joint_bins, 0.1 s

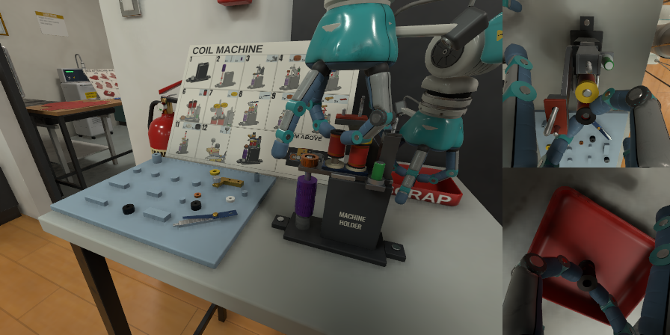R joints 89 17 -96 39 -76 67 -33, 628 -100 23, 13 4 -99, -32 -94 -8, 15, tips 0 -15 111, 87 0 115, 0 14 111, -90 0 114. L joints 89 30 -69 93 -88 93 -54, 432 37 137, -1 -1 -100, -70 -72 1, 14, tips 0 14 110, 81 0 120, 0 -13 111, -76 0 122. Torso joints 469. Base. Head 22 24. Camera 162 35 216, 85 34 -41, 37 -93 0

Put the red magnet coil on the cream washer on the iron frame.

128 128 128 128 128 128 128 0 128 128 128 128 128 128 128 128 128 128 128 128 127 128 127 128 127 127 128 0 128 128 128 128 128 128 128 128 128 128 128 128 128 128 128 128 128 128
